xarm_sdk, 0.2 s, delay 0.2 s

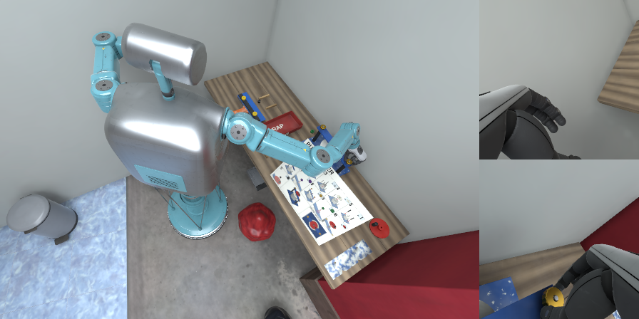R 224 -789 155, 0 1 -100, -37 -93 -1, 12, tips 16 28 124, 15 65 125, 6 45 63. L 423 132 277, 3 1 -100, -96 -29 -3, 46, tips 16 -16 125, 22 -77 125, 4 -77 125. Base. Camera -416 -295 1107, 46 4 -88, 23 -97 8
right.set_servo_cartesian([223.7, -789.4, 155.2, -179.2, 0.2, -21.8])
right.set_gripper_position(103)
right.move_thumb(16.0, 28.4, 123.6)
right.move_index(14.8, 65.4, 125.4)
right.move_middle(6.2, 44.7, 62.7)
left.set_servo_cartesian([423.4, 132.1, 277.4, -178.1, -0.2, -73.4])
left.set_gripper_position(408)
left.move_thumb(15.6, -16.2, 124.8)
left.move_index(21.6, -77.2, 125.4)
left.move_middle(4.2, -77.4, 125.1)
base.move(0.0, 0.0, 0.0)

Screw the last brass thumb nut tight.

right.set_servo_cartesian([222.8, -788.4, 156.2, -179.4, 0.3, -30.3])
right.set_gripper_position(0)
right.move_thumb(17.0, 53.7, 114.5)
right.move_index(20.7, 35.3, 113.4)
right.move_middle(6.1, 44.3, 63.0)
left.set_servo_cartesian([423.3, 132.4, 277.3, -178.2, -0.2, -73.4])
left.set_gripper_position(410)
left.move_thumb(15.5, -16.3, 124.8)
left.move_index(21.5, -77.1, 125.5)
left.move_middle(4.0, -77.9, 124.9)
base.move(0.0, -0.1, 0.0)
